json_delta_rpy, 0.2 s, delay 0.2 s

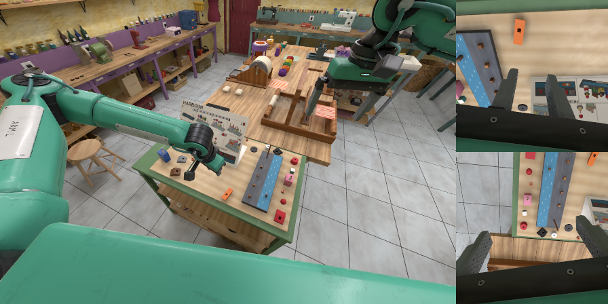R 501 -218 515, 0 0 -100, 3 100 0, 110. L 455 109 250, 18 -10 -98, 50 87 1, 36. Base. Camera 132 9 753, 64 9 -76, 14 -99 0

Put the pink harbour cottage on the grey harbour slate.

{"right": {"position": {"x": 17.9, "y": -7.7, "z": -39.7}, "rotation": {"roll": 0.1, "pitch": 0.0, "yaw": -1.2}, "grip": 0.81}, "left": {"position": {"x": -1.2, "y": 14.2, "z": -9.9}, "rotation": {"roll": 1.6, "pitch": 3.0, "yaw": 0.0}}}
